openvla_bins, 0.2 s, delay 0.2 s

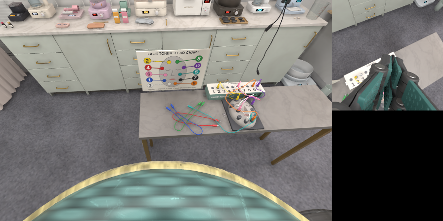R 459 -431 582, 31 20 93, 78 50 -37, 3. Base. Camera 809, 0 -60 -80

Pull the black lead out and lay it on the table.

94 131 125 126 119 115 0 128 128 128
